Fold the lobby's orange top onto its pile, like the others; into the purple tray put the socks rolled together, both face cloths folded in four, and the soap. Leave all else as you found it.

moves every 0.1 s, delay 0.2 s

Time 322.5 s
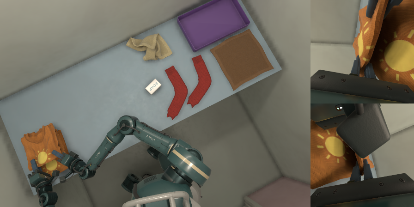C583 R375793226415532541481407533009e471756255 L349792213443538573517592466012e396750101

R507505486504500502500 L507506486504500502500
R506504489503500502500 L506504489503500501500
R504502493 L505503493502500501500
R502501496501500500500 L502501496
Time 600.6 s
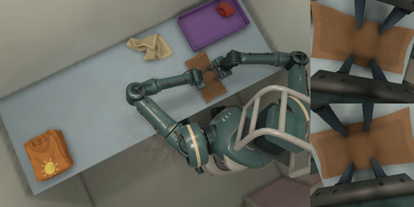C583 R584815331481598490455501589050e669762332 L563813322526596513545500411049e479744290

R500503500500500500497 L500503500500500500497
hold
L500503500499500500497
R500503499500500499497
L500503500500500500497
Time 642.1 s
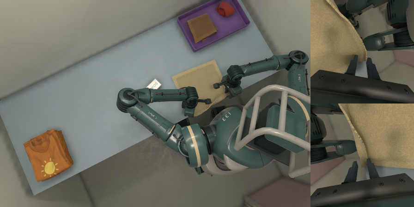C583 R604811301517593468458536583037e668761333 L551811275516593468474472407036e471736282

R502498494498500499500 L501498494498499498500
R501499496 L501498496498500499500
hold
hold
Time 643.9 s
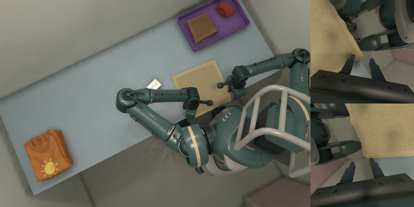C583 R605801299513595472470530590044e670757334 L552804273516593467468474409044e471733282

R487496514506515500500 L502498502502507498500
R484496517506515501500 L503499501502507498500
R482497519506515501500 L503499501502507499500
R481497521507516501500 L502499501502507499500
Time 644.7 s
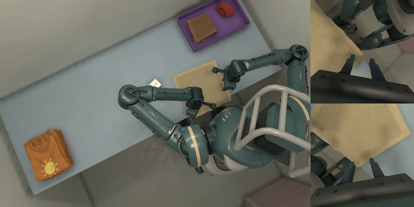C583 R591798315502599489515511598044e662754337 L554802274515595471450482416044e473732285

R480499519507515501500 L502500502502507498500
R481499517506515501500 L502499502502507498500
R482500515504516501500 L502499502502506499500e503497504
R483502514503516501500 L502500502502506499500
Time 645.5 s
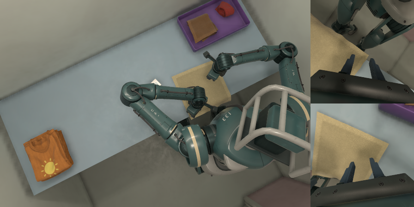C583 R575799329499600502558499581044e649753339 L556801276513596474432489427044e476731288

R482510509501516501500 L501500503502506498500
R482511509501516501500 L501500503502506498500
R482512509501516502500 L501500503502507499500
R483513509501516502500 L501500503502507499500
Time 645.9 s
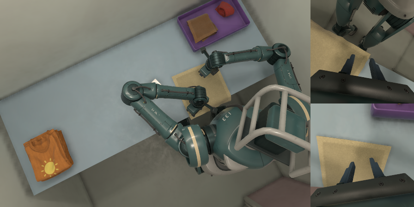C583 R568803333498600504577499564044e642756339 L556801277513596476425493434044e476731288

R484513507501515501500 L501500503501506499500
R485512505501514501500 L501500502501505499500
R488510504501511501500 L500500502501504499500
R492507503500507501500 L500500501501503499500
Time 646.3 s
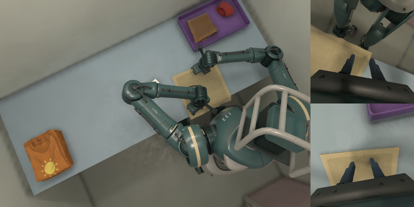C583 R561809337498600506589499545044e636759337 L557801278512597477419495441044e477731290

R496503502500503501500
hold
R500500500
R500500500500500500500
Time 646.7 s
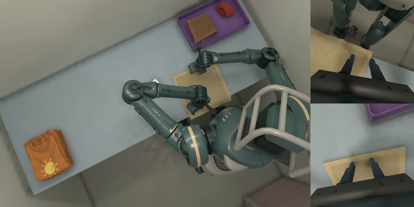C583 R558811338497600506592500539044e634761336 L557801278512597477418497443044e477731289

hold
R500503500
R499506501
R499507501
R499507501
R500507501
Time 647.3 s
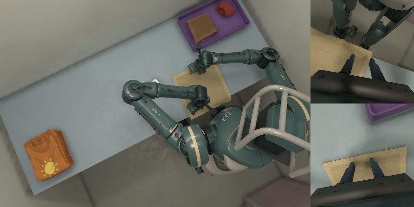C583 R558812338497600506592500539044e634761336 L557801278512597477418497443044e477731289

R500507501
hold
R500502500
hold
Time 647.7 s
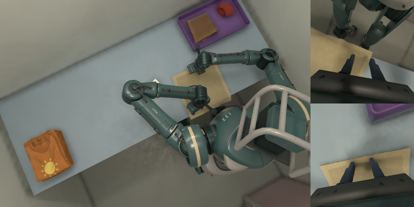C583 R558815338497600506592500539044e634763336 L557801278512597477418497443044e477731289

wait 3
R500501500
hold
hold
R500501500
hold
hold
R499501500
R497501503
R495501506501499500500
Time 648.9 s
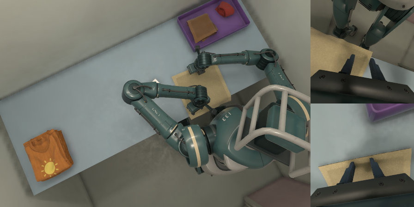C583 R558816338497600506592500539044e634763335 L557801278512597477418497443044e477731289

R493501509502499501500
R492501511502499501500
R491501512502498501500
R490500512502498501500
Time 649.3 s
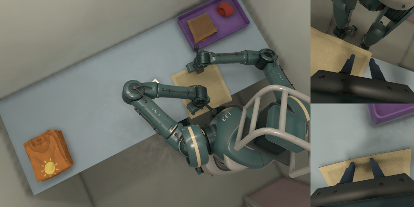C583 R556816341497600508592500540044e632762335 L557801278512597477418497443044e477731289

R490500512502498501500
R491500513502498501500
R492500512
R492500510501498501500
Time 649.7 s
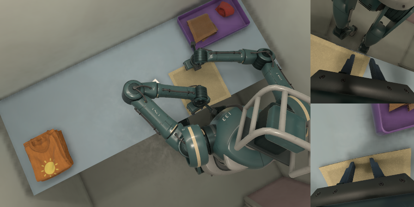C583 R552816346496599510590500543044e628761335 L557801278512597477418497443044e477731289

R493500507
R496500505501499501500
R498500503
hold
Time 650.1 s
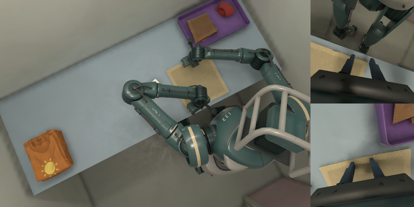C583 R549816350494599512590500545044e626760335 L557801278512597477418497443044e477731289

hold
hold
L511503515505503502500e518495517
L522506530510506504500
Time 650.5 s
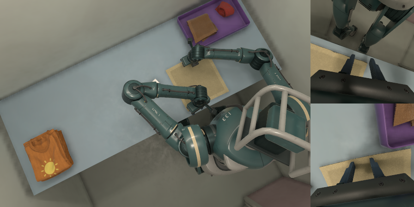C583 R549815351494599512589500545044e626760335 L557801278512597477418497443044e477731289

L527509533511507504500
L527512530511507504500
L525518527511506505500
L523522523510505504500
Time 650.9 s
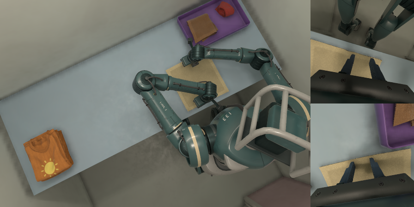C583 R549816351494599512589500545044e626760335 L568805291504600491413500451044e493730302

L514515514506503502500
L505505505
hold
hold
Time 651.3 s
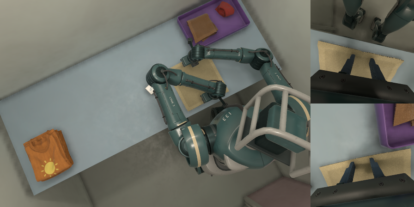C583 R549815351494599512589500545044e626760335 L574811298500600500411500455044e503733307

L500502500
L501505500
R500501500 L501507500
L501507501
L501504501
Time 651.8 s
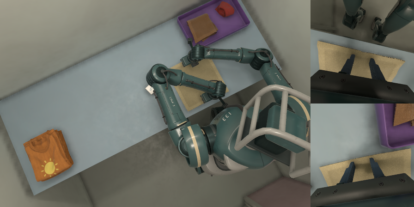C583 R549816351494599512589500545044e626760335 L574813298500600500411500455044e504734307

hold
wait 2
R500502500 L500501500
hold
R499503500 L500502500
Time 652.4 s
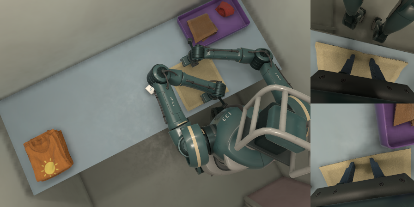C583 R549816351494599512589500545044e626760335 L575814298500600500411500455044e504735308

L500502500
L500502500
hold
hold
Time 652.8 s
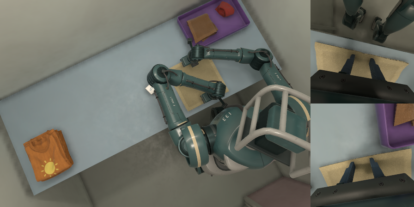C583 R549816351494599512589500545044e626760335 L575815298500600500411500455044e504735308

R500503500500500500497 L500502500500500500497
hold
R500502500500500500497
L500502500499500500497
R500503500500500500497
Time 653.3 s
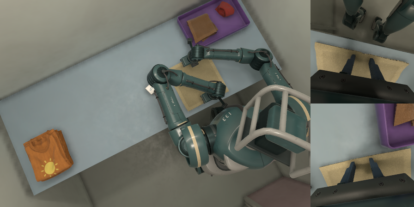C583 R549816351494599512589500545040e626760335 L575815298500600501411501455041e504735308

L499502499500500500497
R500503500500500500497
L499502500500500500497
R500503500500500500497
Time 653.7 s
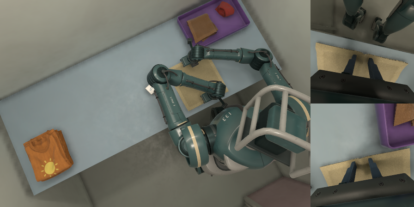C583 R549816351494599513589500545034e626760335 L575815298501600500411501455035e504735308

L500503500500500501497
R500503500500500500497
L499502500499500500497
R500503501500500500497
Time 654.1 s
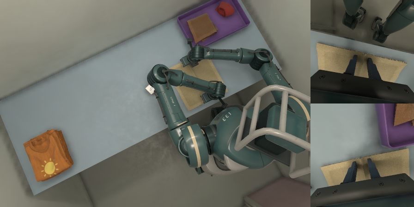C583 R549816351494599513589500545029e626760335 L575815298500600501411500455030e505735308

L499502500500500500497
R500503500500500500497
L500503500500500500497
R500503500500500500497
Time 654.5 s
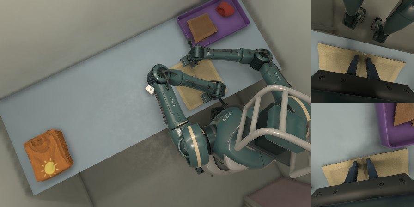C583 R549816351494599513589500545024e626760335 L575815298500600500411501455024e504735308

L500502499500500500497
R500504501500500500497
L499502500499500500497
R501503500500500500497
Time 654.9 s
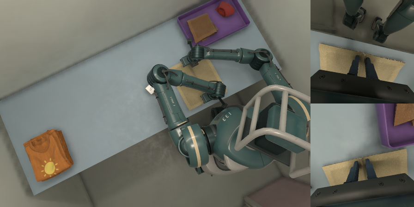C583 R548816351494599513589500545018e626760335 L575815298500600501411501455019e504735308

L500503500500500500497
R500503500500500500497
L499502500500500501497
R500504501500500500497
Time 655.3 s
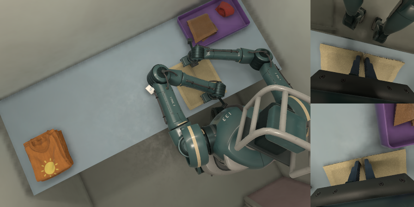C583 R549816351494599513589500545014e626760335 L575815298501600501411501455014e504735308

L500503500500500500497
R500503500500500500497
L500502500499500500497
R501503500500500500497
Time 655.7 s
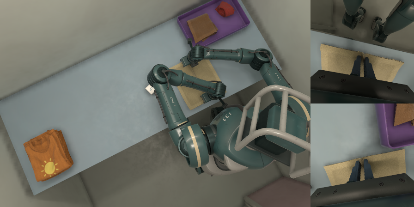C583 R548816351494599513589500545008e626760335 L575815298500600501411500455011e504735308

hold
hold
R500504501 L500502500500500500497
hold
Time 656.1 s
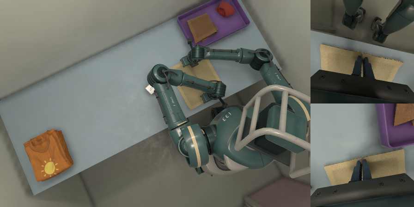C583 R549816351493599513589500545005e626760335 L575815298500600500411500455007e504735308

R501503500500500500507
L500503500
hold
L500502500500500500507
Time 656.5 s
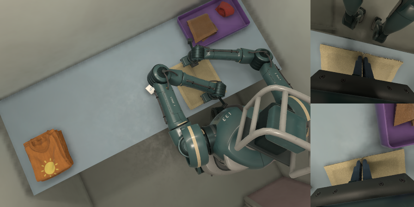C583 R549816351493599513589500545006e626760335 L575815298500600500411500455005e504735308

hold
hold
R500504501
hold
R501503500
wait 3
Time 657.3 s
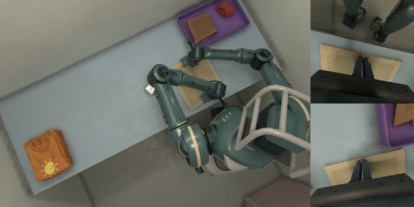C583 R549816351493599513589500545006e626760335 L575815298500600500411500455005e504735308

R500497501500500499504 L499497500500500500504
R500490500 L499489499
R499481500 L499481499
R499475499 L499475499
R498473499 L498474499
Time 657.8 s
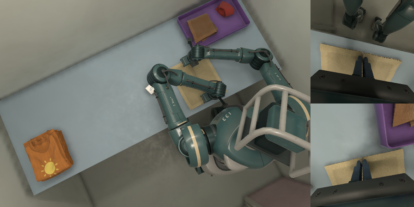C583 R548813351494599513589500545005e626758335 L575812298500600500411500455005e503733307

R496474499 L497474499
R495474498500500501500 L495474498499500500500
R493475497 L493475497499500501500
R491475496500500502500 L491475495499500502500
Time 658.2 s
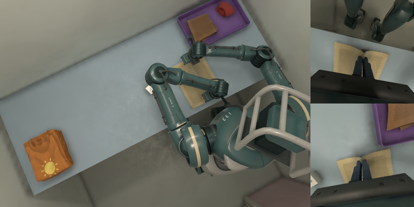C583 R547801350494599513589500545005e624754337 L574800297500600500411500455005e501726306

R489475494499500502500 L489475494499500502500
R489475494499499502500 L488475494499500502500
R490476495499500502500 L490476495498500502500
R494479497498500503500 L494479497498500504500
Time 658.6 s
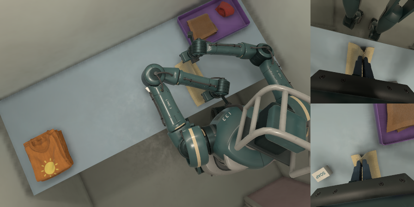C583 R543790348491599512589503545005e620749337 L569789295498600499411498455005e496719303

R499483500498500504500 L499484500497500505500
R507497504498500505500 L507497504497500505500
R513512507497500505500e522510505 L513511507498500505500
R516519508497500505500 L516519508498500505500e528505513
